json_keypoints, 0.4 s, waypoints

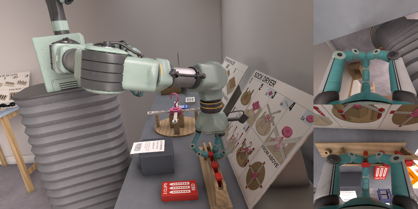R 418 -519 71, 0 0 -100, -77 -63 0, 18, tips 0 -15 132, 12 7 132, -18 10 132. L 347 179 108, 0 0 -100, -16 -99 0, 0, tips 0 8 133, 7 -3 133, -7 -3 133. Base. Camera 138 -1005 431, 24 92 -31, 95 -29 -12
{"right": {"points": [417.8, -518.6, 191.1, 432.1, -507.0, 71.0, 403.1, -530.8, 71.2], "thumb": [0.0, -15.3, 132.1], "index": [12.3, 6.6, 132.1], "middle": [-18.4, 10.4, 132.2]}, "left": {"points": [346.4, 179.4, 228.5, 345.0, 169.1, 108.5, 348.2, 188.9, 108.5], "thumb": [0.0, 7.9, 132.7], "index": [6.6, -3.5, 133.5], "middle": [-6.8, -3.2, 133.5]}, "base": [0.0, 0.0, 0.000]}

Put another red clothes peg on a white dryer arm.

{"right": {"points": [419.0, -514.5, 265.3, 427.4, -507.8, 145.3, 410.1, -521.9, 145.3], "thumb": [0.0, -12.6, 130.7], "index": [9.1, 4.6, 129.9], "middle": [-15.3, 9.2, 130.5]}, "left": {"points": [346.3, 179.5, 228.5, 344.8, 169.0, 108.5, 348.1, 189.1, 108.5], "thumb": [0.0, 5.0, 131.0], "index": [2.0, -0.8, 130.3], "middle": [-1.9, -1.7, 130.8]}, "base": [0.0, 0.1, 0.000]}
